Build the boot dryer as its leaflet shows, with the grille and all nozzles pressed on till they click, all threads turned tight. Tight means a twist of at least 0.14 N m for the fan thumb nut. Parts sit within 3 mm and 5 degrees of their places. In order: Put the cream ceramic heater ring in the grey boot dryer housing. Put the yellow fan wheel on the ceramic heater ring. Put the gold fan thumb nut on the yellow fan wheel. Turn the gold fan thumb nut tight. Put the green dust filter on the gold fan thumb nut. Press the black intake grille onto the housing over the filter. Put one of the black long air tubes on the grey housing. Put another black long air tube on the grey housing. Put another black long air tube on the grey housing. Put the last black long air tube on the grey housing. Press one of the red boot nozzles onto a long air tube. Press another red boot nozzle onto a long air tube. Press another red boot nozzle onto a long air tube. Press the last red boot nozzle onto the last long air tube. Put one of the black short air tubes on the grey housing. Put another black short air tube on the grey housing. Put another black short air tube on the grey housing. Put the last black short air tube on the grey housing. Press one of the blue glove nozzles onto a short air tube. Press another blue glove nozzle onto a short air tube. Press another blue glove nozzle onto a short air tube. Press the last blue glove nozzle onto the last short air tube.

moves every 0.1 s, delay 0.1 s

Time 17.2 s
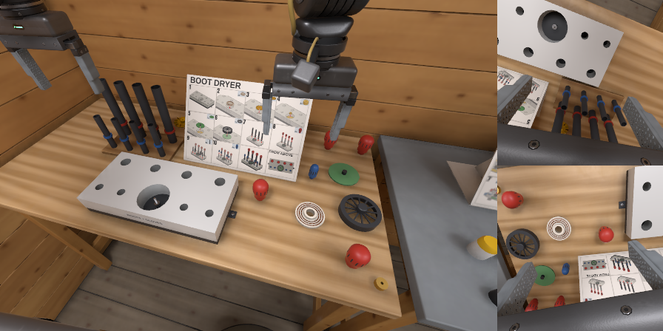C546 R524563330500600500401500515110e561471275 L411554357500600500401500515110e394483295

hold
L499499500
L496498498501501499500
L491496496502503497500
L485495493503505494500e481500482
L479494489505508492500e475501474
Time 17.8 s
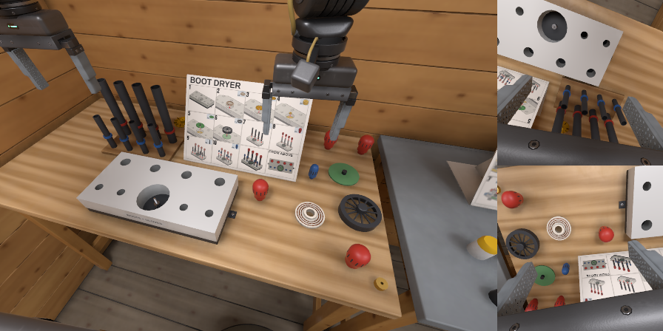C546 R524563330500600500401500515110e561471275 L409553356502600501401501517110e392483293

L476494486506510490500e468505468
L475495483508513489500e462510463
L476497482510515487500e459515460
L479501481512518485500e456522457
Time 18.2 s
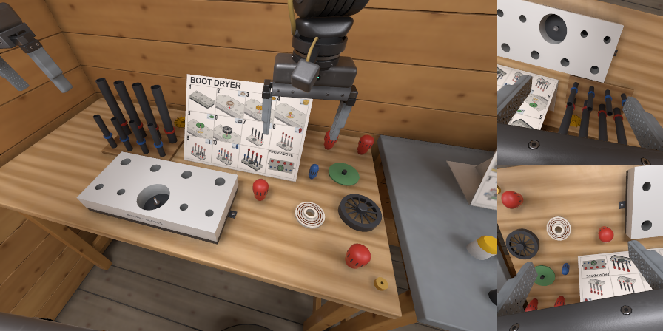C546 R524563330500600500401500515110e561471275 L400551351515598508406512531110e380485282

L485505480513520484500e457530459
L492509481516523483500e458537461
L500511483518525482500e460544466
L509510486519526482500e465547473
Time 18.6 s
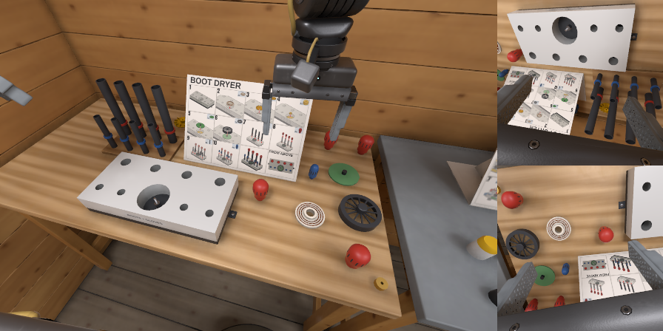C546 R524563330500600500401500515110e561471275 L393553344541589518423523559110e362497265

L517510489521526483500e470550481
L524509491522526484500e474552487
L528506493522525485500e479550494
L531502494521523486500e485544501
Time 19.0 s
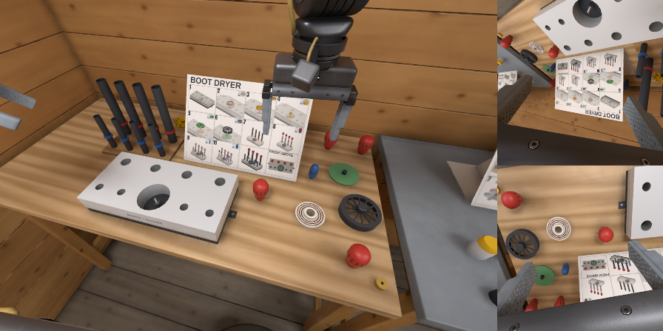C546 R524563330500600500401500515110e561471275 L399557339568570521456517588110e349517256

L531500494520521487500
L529498494518519489500
L525497495515515491500
L520497496512512493500
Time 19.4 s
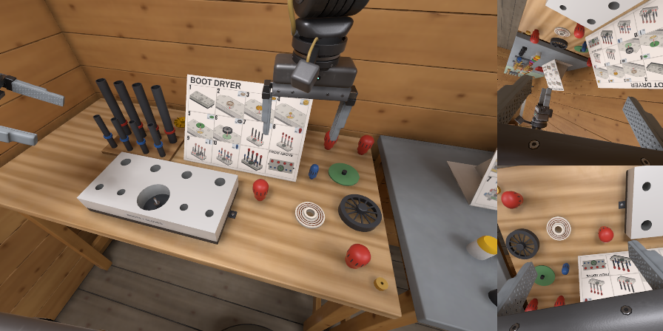C546 R524563330500600500401500515110e561471275 L411557336585551515486495599110e344533258

L513498497508508495500
L507499499
hold
hold
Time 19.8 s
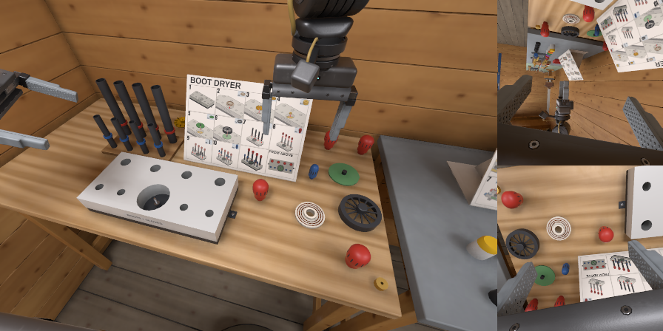C546 R524563330500600500401500515110e561471275 L417556335590543510497484599110e343539260

hold
hold
L500500499
L502501499501501500500
L503503498502502499500e500507502
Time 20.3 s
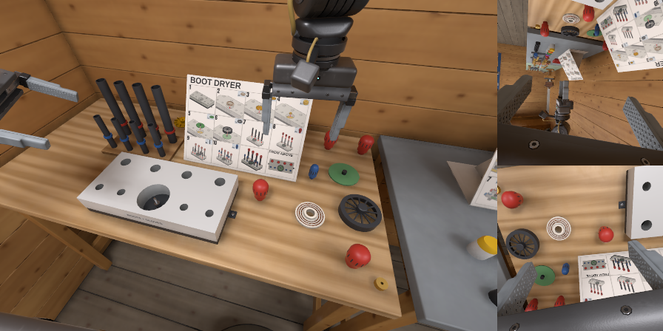C546 R524563330500600500401500515110e561471275 L417556335590543510497484599110e343539260

L505505498502502499500e499511503
L506505498502503499500e499511505
L508506497503504500500e499510506
L511508496503505500500e500511508
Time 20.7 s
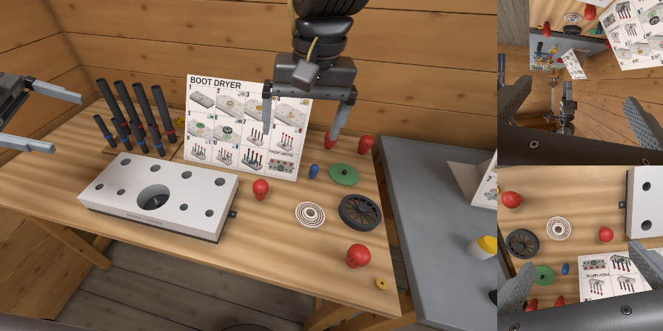C546 R524563330500600500401500515110e561471275 L419558334591541508500481598110e343543261

L514508496504506499500e500514510
L515509496505507499500e500515512
L517509495506508500500
L520509494506509501500
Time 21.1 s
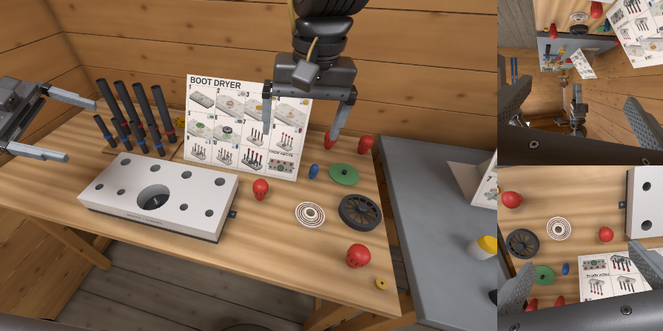C546 R524563330500600500401500515110e561471275 L424562332592540502509474596110e343548265

L522509493506510501500e504512518
L524509493507511502500e504507520
L526508492509512503500e506505523
L527508491510513504500e509504525
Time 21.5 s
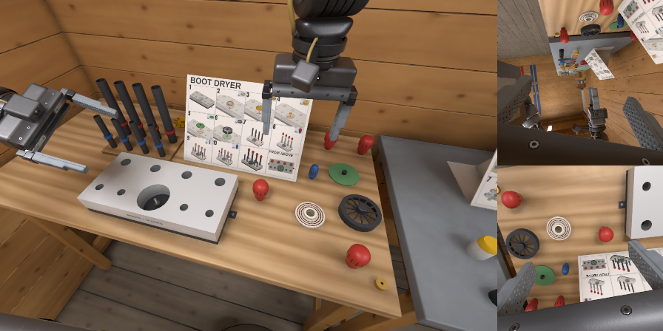C546 R524563330500600500401500515110e561471275 L434566330590542493523466591110e345552272

L527508490510514505500e509499527
L525507489510515506500e511496529
L524507488511516507500e512491529
L522508488512516508500e512487528
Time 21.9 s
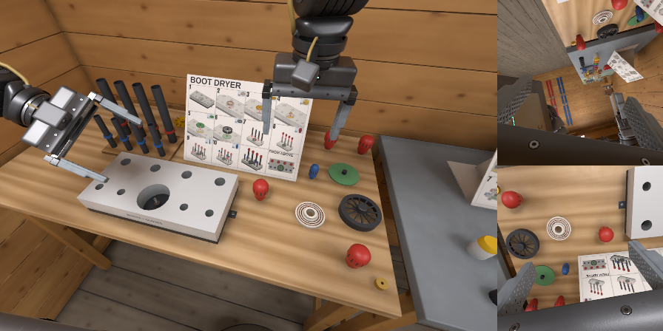C546 R524563330500600500401500515110e561471275 L444569325585550482543456579110e349553283

L519508488513516510500e514479526
L514508488512516511500e516477525
L510507489513516513500e516471523
L505507490513515513500e516469518
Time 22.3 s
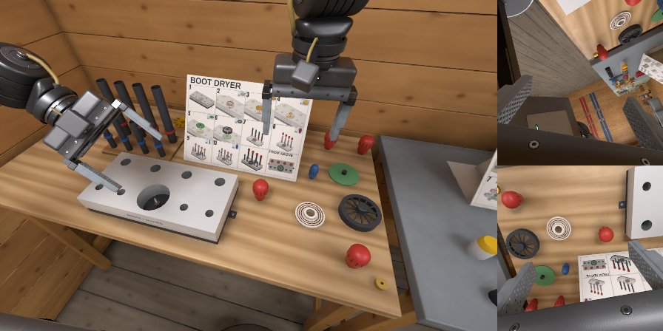C546 R524563330500600500401500515110e561471275 L451572320571565474565451558110e354545294

L501506492513514514500e515465514
L496506494513513515500e516464511
L492505496513512515500e517463507
L488503497512512515500e515462502
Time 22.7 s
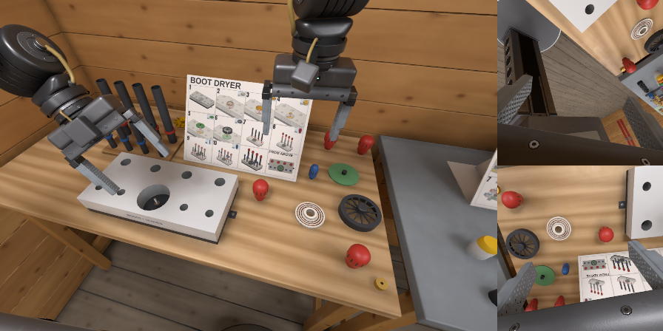C546 R524563330500600500401500515110e561471275 L451575318552582476584457535110e361532300

L485501498511510515500e514462498
L482499499511509515500e513465496
L481498501510508515500e512466494
L479497501509507514500e513467491
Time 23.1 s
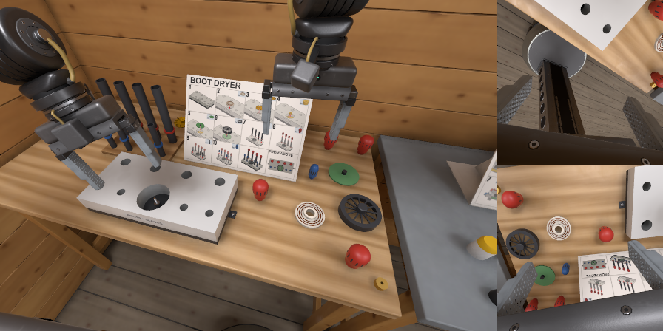C546 R524563330500600500401500515110e561471275 L444575317531594484595472516110e366518300

L479495501508505513500e511469488
L480494501507504512500e510473488
L481494501507504511500e509476489
L483494501506503510500e508480490
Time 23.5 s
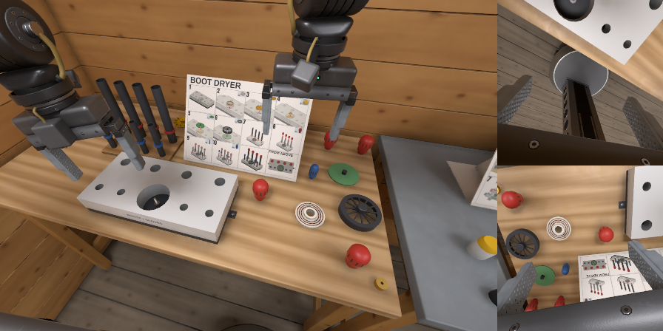C546 R524563330500600500401500515110e561471275 L436573318513599493599488507110e370505295

L485494501504502508500e507483490
L488495500503501507500e506487492
L491496500503501505500e504490493
L494497500502501503500e502493496
